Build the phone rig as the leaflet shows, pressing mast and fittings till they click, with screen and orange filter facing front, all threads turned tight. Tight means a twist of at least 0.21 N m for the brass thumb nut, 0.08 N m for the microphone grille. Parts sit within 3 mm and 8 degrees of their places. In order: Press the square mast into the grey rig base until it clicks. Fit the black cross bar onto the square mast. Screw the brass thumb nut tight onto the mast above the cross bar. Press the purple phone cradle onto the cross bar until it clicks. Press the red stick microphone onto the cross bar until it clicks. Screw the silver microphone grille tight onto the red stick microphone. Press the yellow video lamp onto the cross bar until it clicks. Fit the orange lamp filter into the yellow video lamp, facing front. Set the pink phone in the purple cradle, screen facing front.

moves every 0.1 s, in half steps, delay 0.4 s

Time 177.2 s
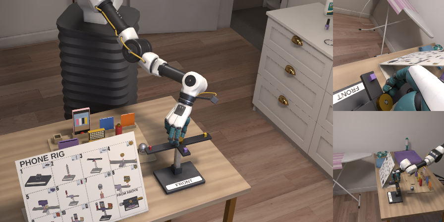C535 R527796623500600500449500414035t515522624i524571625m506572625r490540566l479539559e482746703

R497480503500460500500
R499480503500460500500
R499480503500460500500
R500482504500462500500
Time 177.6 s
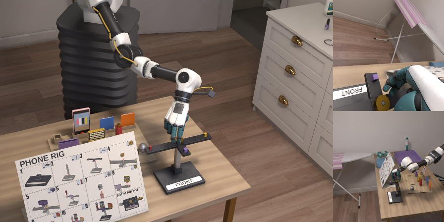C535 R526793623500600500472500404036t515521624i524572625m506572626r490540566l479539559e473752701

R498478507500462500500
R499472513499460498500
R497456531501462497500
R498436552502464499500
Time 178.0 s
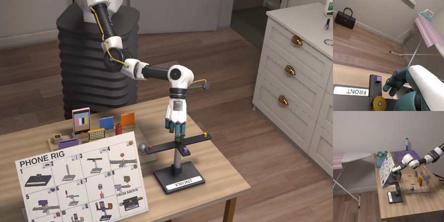C535 R526790623499600500501500400036t515521624i524572625m506572626r490540566l479539559e464755698

R499426566500466500500
R501426570500468500500
R501438559502474499500
R501454542502480499500
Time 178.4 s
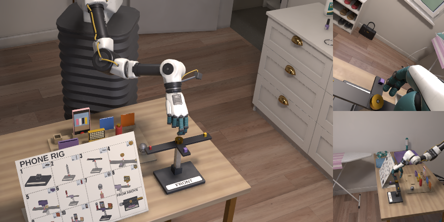C535 R526783628500600500529500404036t515521624i524572625m506572626r490540566l479539559e453755693

R500474523
hold
hold
hold
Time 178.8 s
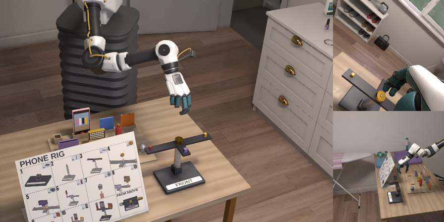C535 R526770640500600499549499413036t515521624i524572625m506572626r490540566l479539559e443751688

hold
hold
R501496502
R503496501
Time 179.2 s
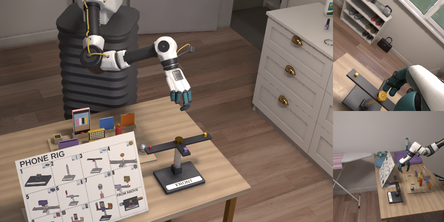C535 R526768642500600500551500414036t515521624i524572625m506572626r490540566l479539559e441749686

hold
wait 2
B500500498
B497499489
B494498475
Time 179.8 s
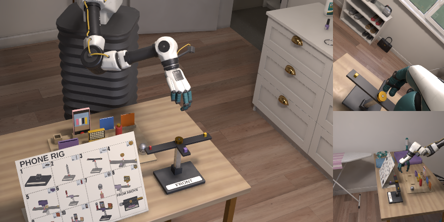C535 R527768642500600500551500414036t515521624i524572625m506572626r490540566l479539559e442750687

B491498460
B488498448
B485497438
B484496431
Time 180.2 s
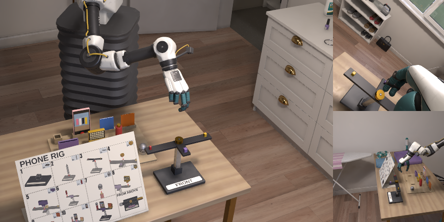C535 R523768640500600500549500413036t515521624i524572625m506572626r490540566l479539559e440750687

B483496426
B483497427
B483497430
B485497435
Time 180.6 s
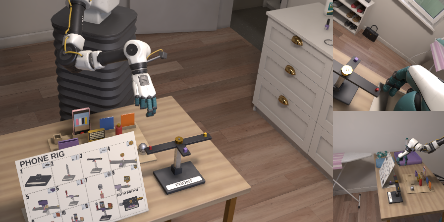C535 R490768629500600500534500406036t515521624i524572625m506572626r490540566l479539559e419749687

B487497445
B490498456
B493498471
B497499485
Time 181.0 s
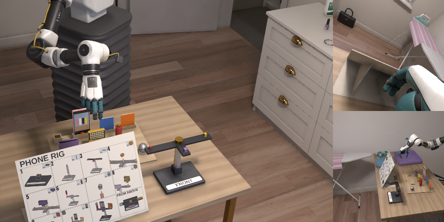C535 R445768622500600500513500401036t515521624i524572625m506572626r490540566l479539559e388750695

hold
hold
hold
hold
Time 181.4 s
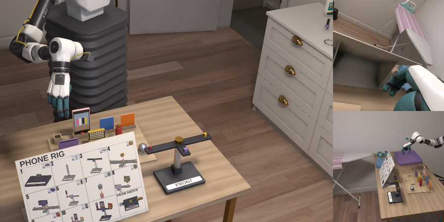C535 R420767623501600499501499400036t515521624i524572625m506572626r490540566l479539559e370750703

hold
R496516517500496500500
R494542530500490500500
R493566545500484500500
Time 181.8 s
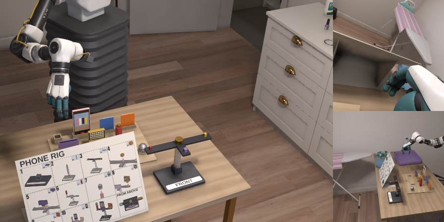C535 R421768622500600500501500400036t515521624i524572625m506572626r490540566l479539559e369750703

R491582555500480500500
R490590559500478500500
R491592561500478500500
R491592561502478499500
